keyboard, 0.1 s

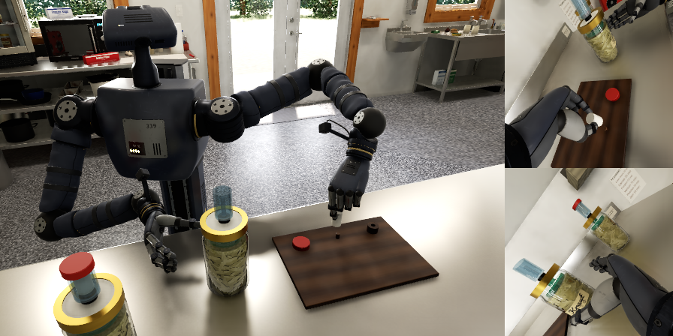R -153 480 555, 93 0 -38, -38 1 -93, 96, tips 15 -12 123, 21 106 124, 4 106 125, -13 107 122, -28 103 103. L 197 471 641, 0 100 0, 57 0 82, 8, tips 15 -31 124, 15 -63 125, 7 -45 63, -10 -42 56, -22 -42 51. Camera 568, -1 48 88, 100 2 0

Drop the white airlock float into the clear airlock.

L> a13 r18 s7 x8
